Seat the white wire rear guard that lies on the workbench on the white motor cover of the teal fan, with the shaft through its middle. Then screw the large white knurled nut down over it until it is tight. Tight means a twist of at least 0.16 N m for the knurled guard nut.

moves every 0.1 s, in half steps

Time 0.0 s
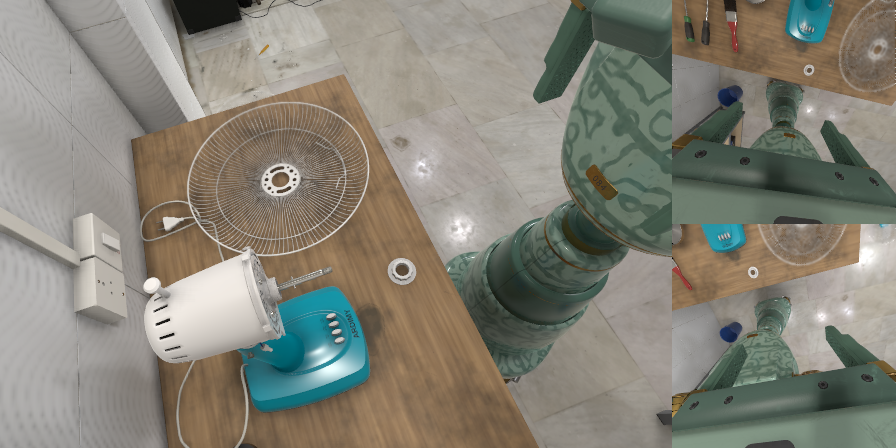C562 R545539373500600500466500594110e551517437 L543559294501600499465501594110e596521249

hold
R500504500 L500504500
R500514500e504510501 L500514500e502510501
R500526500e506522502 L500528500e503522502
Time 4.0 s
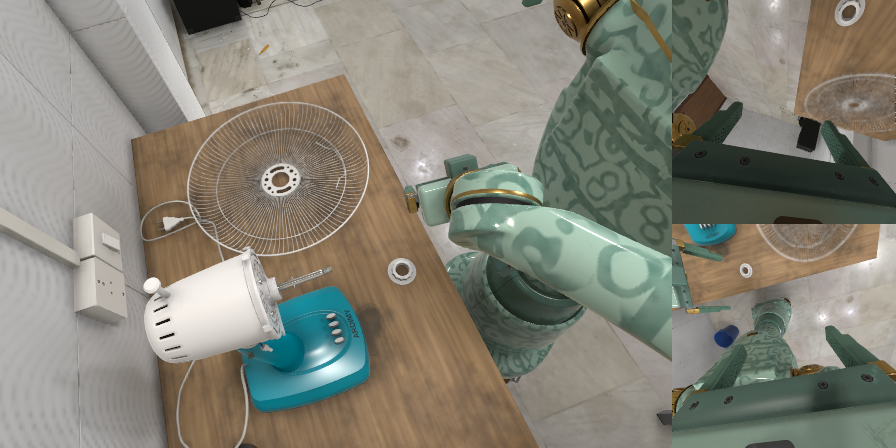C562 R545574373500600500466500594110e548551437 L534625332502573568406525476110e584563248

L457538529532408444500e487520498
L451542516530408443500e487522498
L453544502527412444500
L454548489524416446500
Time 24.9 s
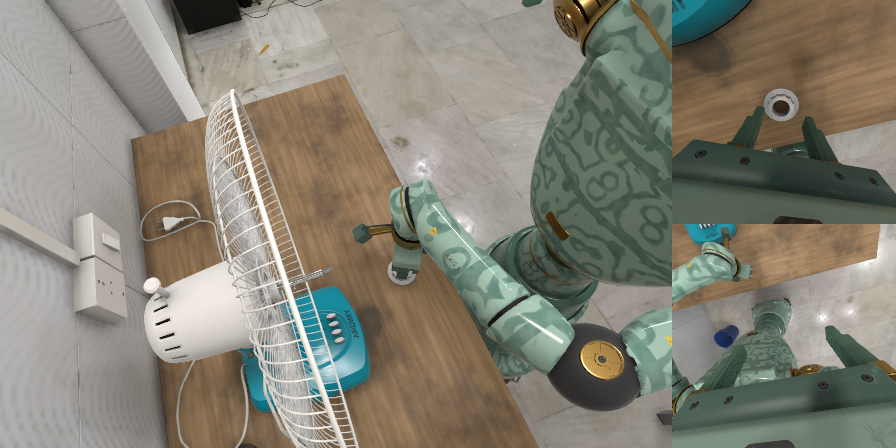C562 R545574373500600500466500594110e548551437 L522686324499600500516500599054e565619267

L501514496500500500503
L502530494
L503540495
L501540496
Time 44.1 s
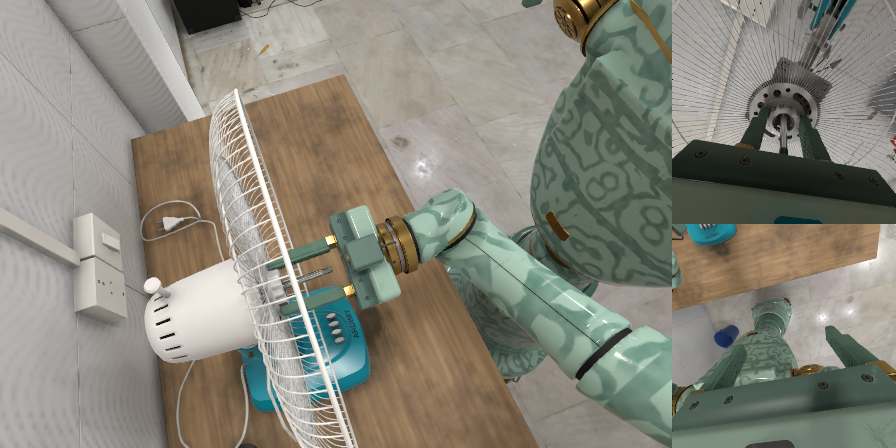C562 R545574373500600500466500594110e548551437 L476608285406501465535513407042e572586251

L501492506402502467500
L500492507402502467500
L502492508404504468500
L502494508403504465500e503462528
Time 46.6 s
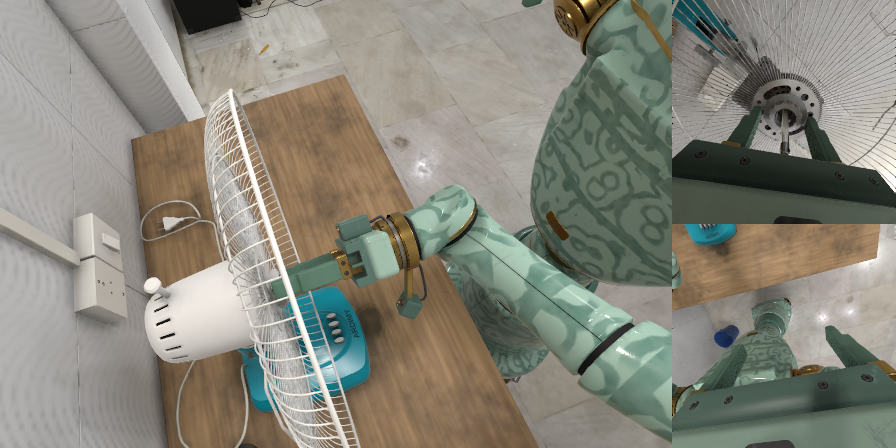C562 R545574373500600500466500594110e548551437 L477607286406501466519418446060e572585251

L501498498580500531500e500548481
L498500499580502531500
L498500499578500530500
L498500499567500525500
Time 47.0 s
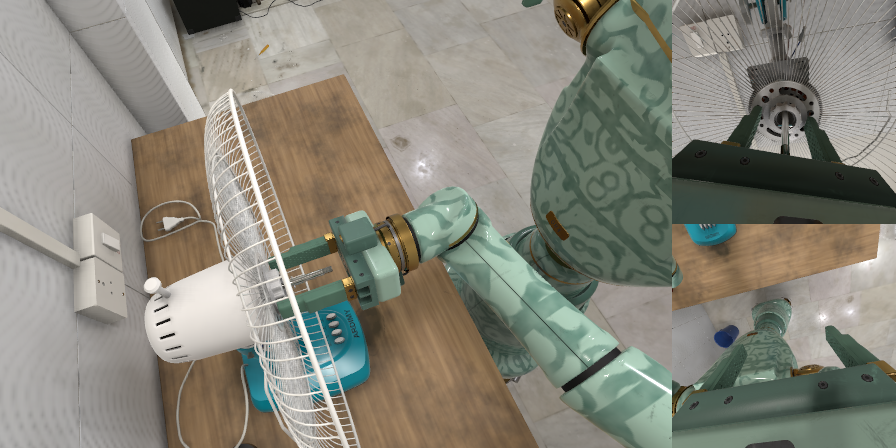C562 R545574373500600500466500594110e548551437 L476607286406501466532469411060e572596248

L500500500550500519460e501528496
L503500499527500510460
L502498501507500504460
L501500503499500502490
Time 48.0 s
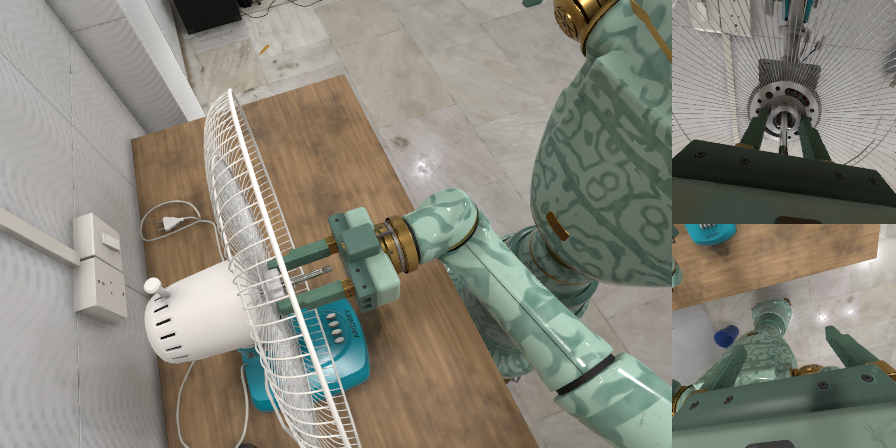C562 R545574373500600500466500594110e548551437 L476607285406500466534488407042e572600247

L501498503473500490500
L501498503446500481500
L501498503425502472500
L499498504409502467500e500438514
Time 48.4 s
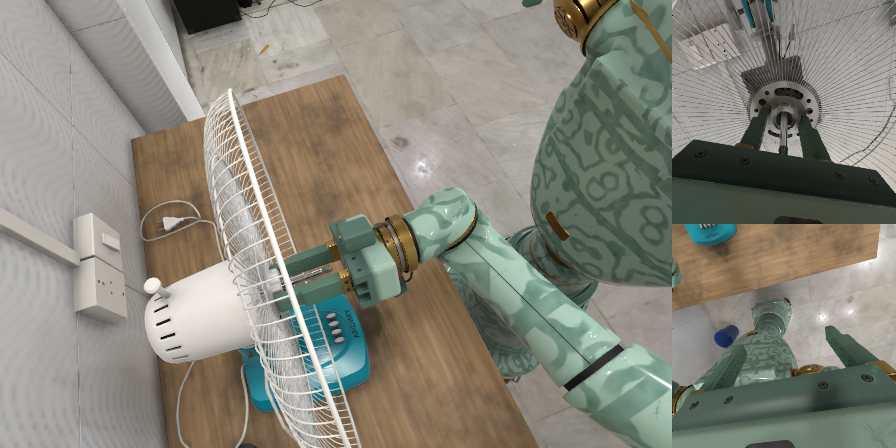C562 R545574373500600500466500594110e548551437 L476607285406501466528443423042e572594248

L499498504402502464500
L501498506402502464500
L501498506401502466500e501438532
L501498506403502465500
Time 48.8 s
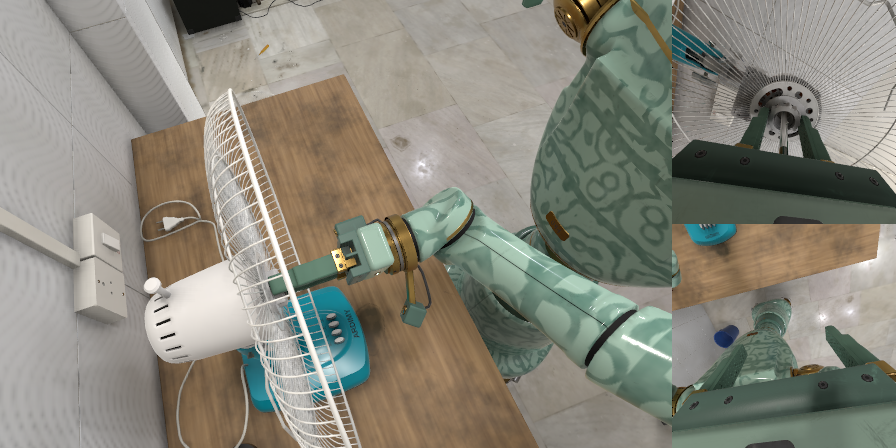C562 R545574373500600500466500594110e548551437 L476607285406501465505401485042e572580254

L501498506419502470500
L501496506435502479500
L501496506462502489500
hold
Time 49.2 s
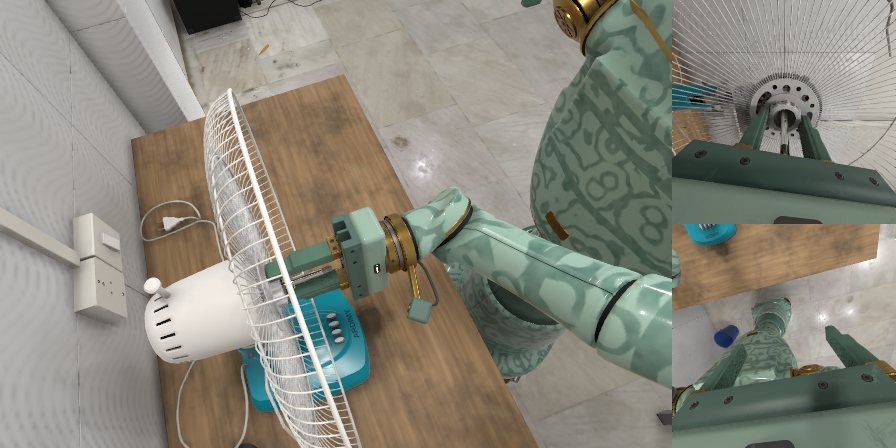C562 R544574373500600500466500594110e548551437 L476607286406500466491403522043e572573259

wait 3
L503494499
L504492501
hold
hold
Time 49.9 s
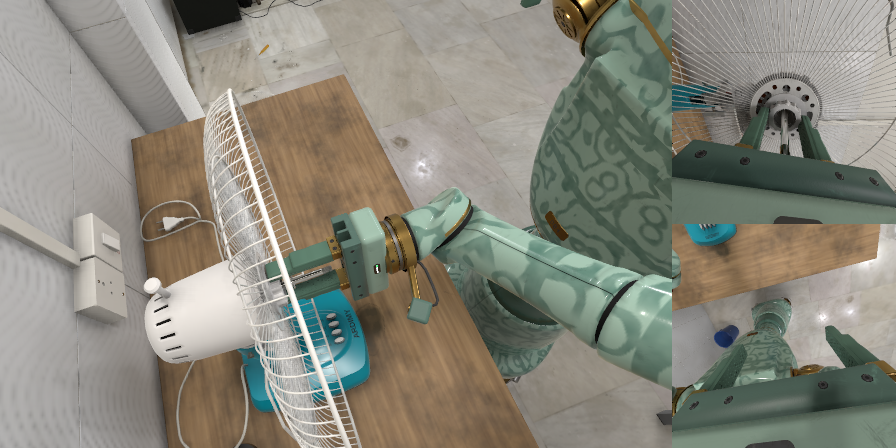C562 R544574373501600500466500594110e548551437 L476607286406501466491403522043e572572259

hold
L504492501496500499523
hold
hold
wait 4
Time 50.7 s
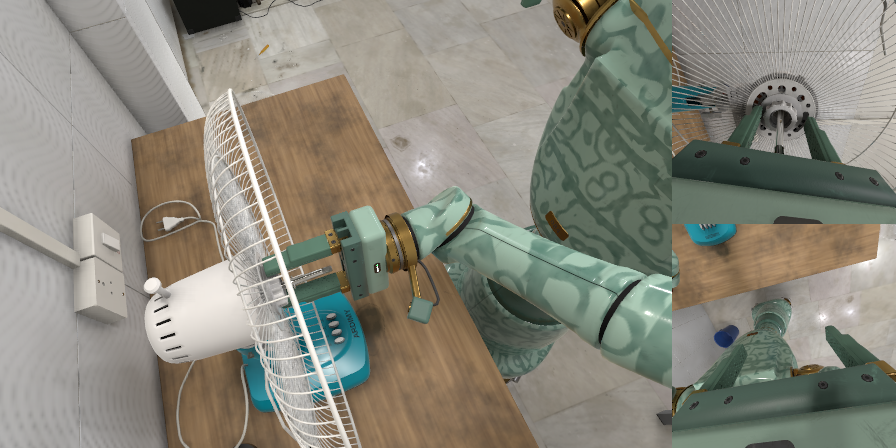C562 R545574373500600500466500594110e548551437 L476606286406500466492403524066e573572259

hold
L508504503
L523502508
L543500514
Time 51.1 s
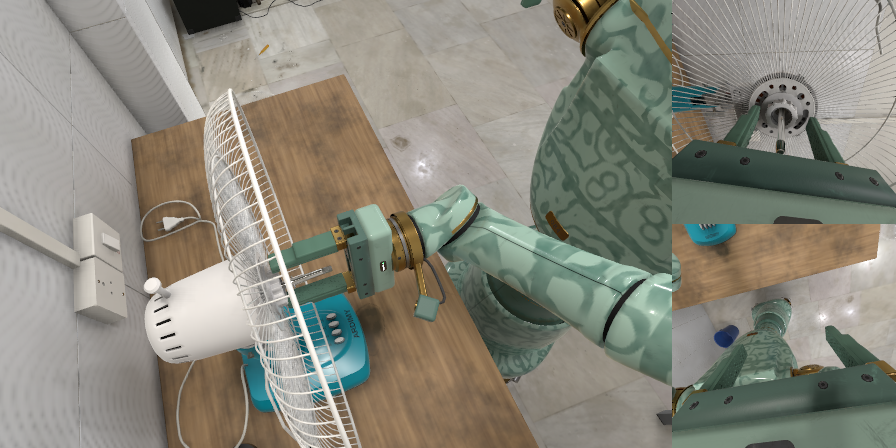C562 R544574373501600500466500594110e548551437 L479606287406500466491403524066e573571258

L562500522
L572500526
L573500527e508486498
L572500526
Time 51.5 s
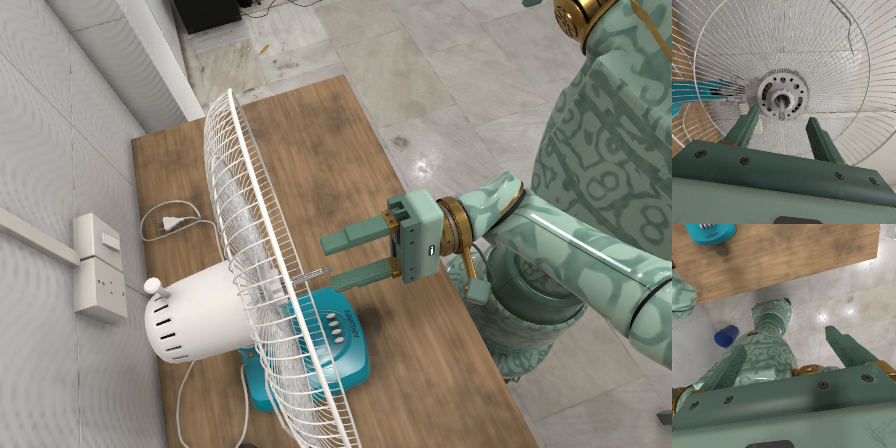C562 R545574373500600500466500594110e548551437 L494606292406500466491403524066e576569256

L569500526
L558500521
L539500514
L521500509
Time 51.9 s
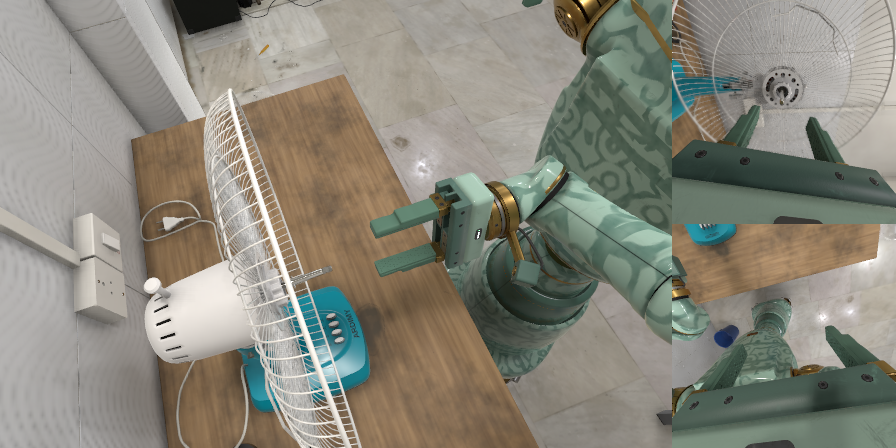C562 R545574373500600500466500594110e548551437 L506606296406500466491403524066e576568256

hold
hold
hold
L503500499
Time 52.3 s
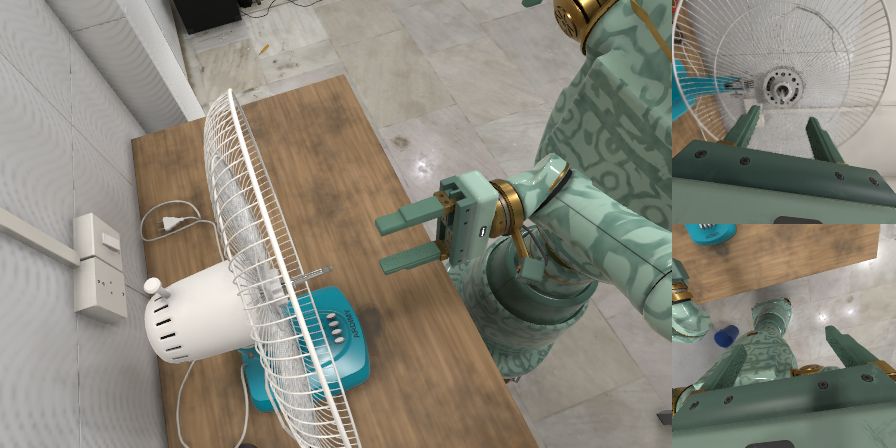C562 R545574373500600500466500594110e548551437 L507606297406500466491403524066e576568257

hold
hold
hold
hold
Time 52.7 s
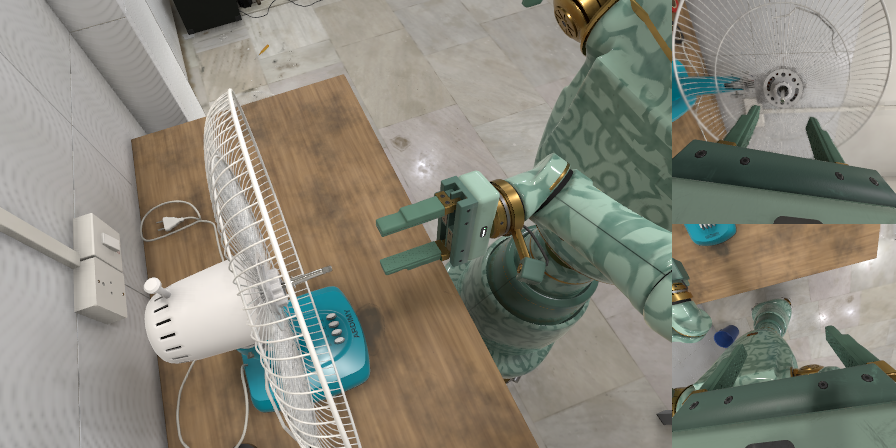C562 R545574373500600500466500594110e548551437 L507606297406500466491403524066e576568257

hold
hold
hold
hold
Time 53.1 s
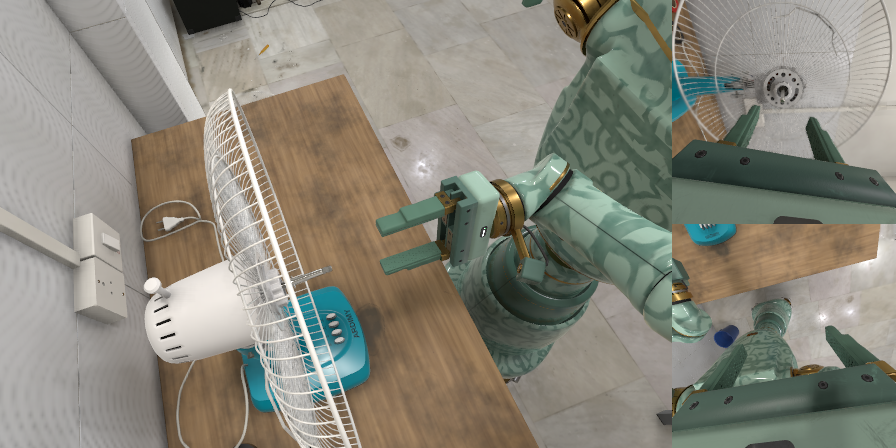C562 R545574373500600500466500594110e548551437 L507606297406500466491403524066e576568257

done
